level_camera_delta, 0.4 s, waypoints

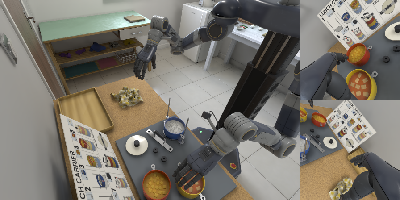R -1 459 696, 0 100 0, -57 0 -82, 96, tips 15 -12 123, 21 106 124, 4 106 125, -13 107 122, -28 104 102. L 166 583 248, -3 100 -1, 89 3 46, 96, tips 22 26 117, 22 -117 119, 4 -120 123, -14 -118 118, -33 -115 95. Base. Camera 707, 1 69 72, 100 -2 0

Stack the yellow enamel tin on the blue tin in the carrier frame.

R500500500 L503537486499497500500t501500501i500500500m500500500r500500500l500501501
